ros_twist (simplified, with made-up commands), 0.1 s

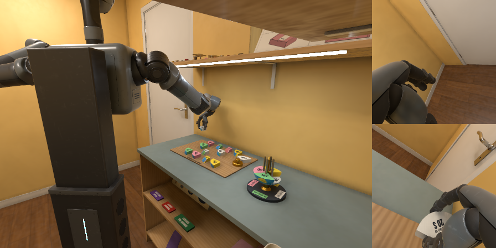R 648 -424 125, -7 0 -100, 83 55 -6, 72, tips 17 33 123, 27 88 125, 6 153 101, -16 87 121. L 416 444 462, 0 -1 -100, -100 -1 0, 96, tips 17 13 122, 29 -106 123, 6 -107 125, -18 -107 121. Base. Camera -666 -384 495, 97 7 -25, 6 -100 -1

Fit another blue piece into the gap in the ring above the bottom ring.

right_twist: {linear: {x: -0.085, y: -0.043, z: 0.012}, angular: {x: 0.00, y: 0.00, z: -0.52}}
right_gripper: {position: 0.057}
right_thumb: {thumb_x: 0.000, thumb_y: 0.000, thumb_z: 0.000}
right_index: {index_x: 0.000, index_y: 0.000, index_z: 0.000}
right_middle: {middle_x: 0.000, middle_y: 0.000, middle_z: 0.000}
right_ring: {ring_x: 0.000, ring_y: 0.000, ring_z: 0.000}
left_twist: {linear: {x: 0.000, y: 0.000, z: 0.000}, angular: {x: 0.00, y: 0.00, z: 0.00}}
left_gripper: {position: 0.096}
left_thumb: {thumb_x: 0.000, thumb_y: 0.000, thumb_z: 0.000}
left_index: {index_x: 0.000, index_y: 0.000, index_z: 0.000}
left_middle: {middle_x: 0.000, middle_y: 0.000, middle_z: 0.000}
left_ring: {ring_x: 0.000, ring_y: 0.000, ring_z: 0.000}
cmd_vel: {linear: {x: 0.000, y: 0.000}, angular: {z: 0.00}}
